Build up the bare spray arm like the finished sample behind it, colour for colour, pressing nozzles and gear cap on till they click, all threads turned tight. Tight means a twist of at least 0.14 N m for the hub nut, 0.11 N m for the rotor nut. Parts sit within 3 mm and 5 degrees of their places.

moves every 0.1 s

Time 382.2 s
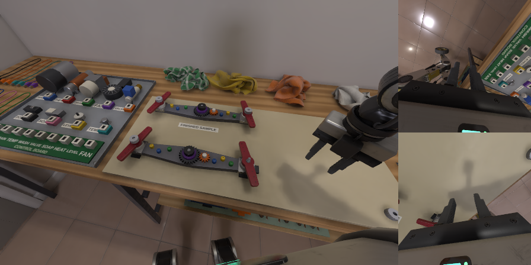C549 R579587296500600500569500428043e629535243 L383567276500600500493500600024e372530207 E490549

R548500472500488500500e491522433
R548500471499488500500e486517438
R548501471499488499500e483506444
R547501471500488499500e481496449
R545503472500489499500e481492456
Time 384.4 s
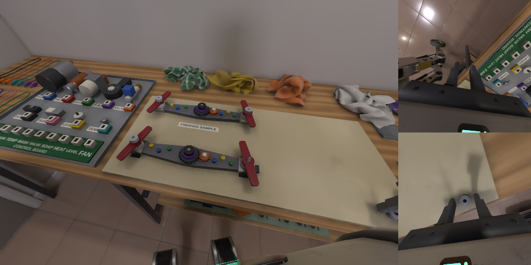C549 R618603272500600500590500457043e617535201 L397570285500600500474500597029e371528219 E490549

R500501500500500500460 L532508520500481500500
R500500500500500500460 L531508520500481500500
R500500500500500500460 L531508521501481500500
L531508521501481499500
L531508520500481499500e507497534
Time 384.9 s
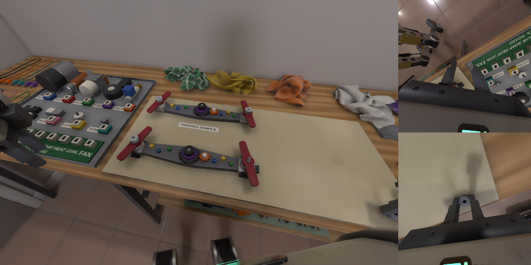C549 R618604272500600500590500457024e617534201 L414575296500600500443500582037e372528237 E490549

L531508520500481500500
R500499500 L531507521501481500500
R500495500 L532508521500481500500
R498488501500499500500 L531508520500481500500
R492481507500494500500e503498505 L531508520500481500500
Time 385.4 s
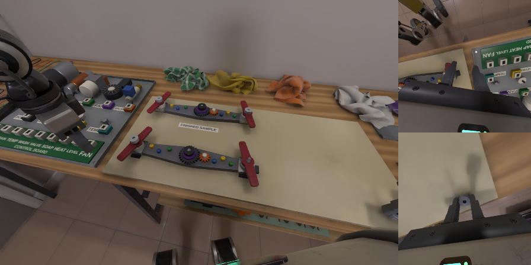C549 R618602272500600500591500458024e617534200 L430579307500600499418500558037e379528257 E490549

R484477513500488500500e507499512 L531508520501481500500
R475479520500484500500e512500521 L532508521501481500500e520499531
R468484524500482500500e515501530 L531507520500482499500
R464490526500482500500 L527506518500484500500
R462494526500482500500 L523507515500486500500
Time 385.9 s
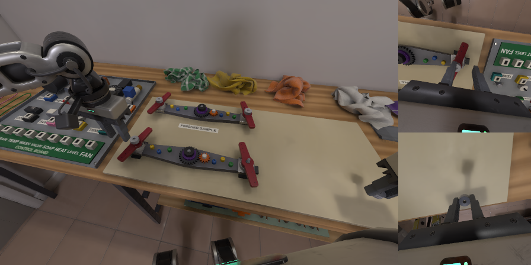C549 R604593282500600500599500484024e623535213 L446584317500600499404500528037e389529273 E490549

R461497525500482501500 L516505511501491500500
R460497524500481501500e512499550 L510502507
R459497522500481500500e509499553
R458497520500481500500e505498554
R457497517500482501500e501496554 L500499500
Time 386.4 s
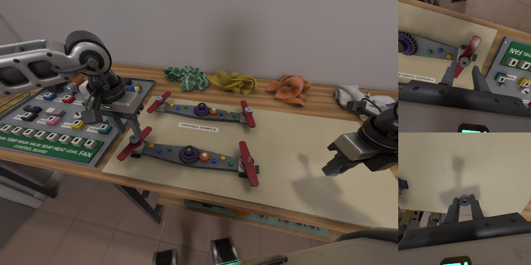C549 R583590294501600500598500519024e629532240 L451584320500600500402500520037e394529277 E490549

R456497515500482501500
R455498513500482500500
R455497512501481500500
R454497509500481501500
R454498507500482501500
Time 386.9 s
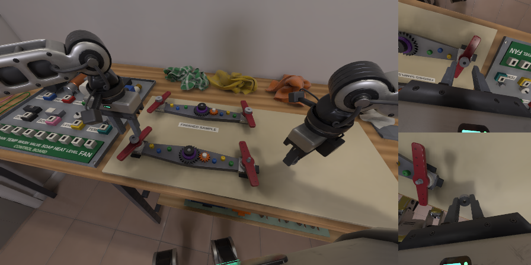C549 R559589301500600500586500551024e624529270 L451584320500600500402500520037e394529277 E490549

R455498505500482501500e472493550
R457498504500483500500e469492547
R463498503500485500500
R471498502500488501500
R480498501500493501500
